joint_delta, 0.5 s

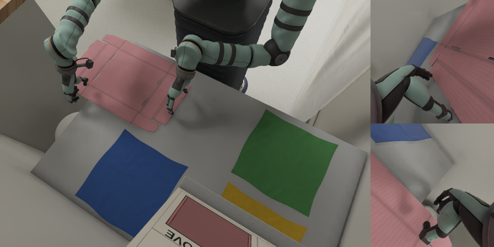R joints 38 34 -25 68 61 -83 42, 556 -295 826, -27 0 -96, 96 1 -27, 29, tips 13 10 91, 13 68 91, 5 37 62. L joints 20 10 -45 104 20 -104 78, 411 42 831, 1 11 -99, -100 6 -1, 81, tips 13 10 103, 18 -88 104, 4 -89 106. Torso joints 315. Base. Camera 718 282 1598, -30 -21 -93, -51 86 -3

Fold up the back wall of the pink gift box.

R501495497484500504492500t500500500i500499500m500500501 L557531456488579590397500t500499501i500501501m500501500 B500500500
